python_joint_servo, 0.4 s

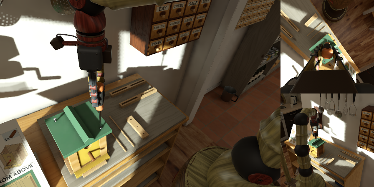R joints -22 -2 15 94 0 72 160, 490 185 356, 0 1 -100, -66 75 1, 31. Torso joints 177. Base. Camera 169 435 739, 41 -62 -67, -78 -62 10
arm.servo_j([-0.376, -0.033, 0.267, 1.640, 0.008, 1.264, 2.795])
arm.gripper.move(0.031)
torso.move(0.177)
base.move(0.000, 0.000, 0.000)

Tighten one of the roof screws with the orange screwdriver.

arm.servo_j([-0.377, -0.038, 0.263, 1.639, 0.009, 1.270, 2.796])
arm.gripper.move(0.000)
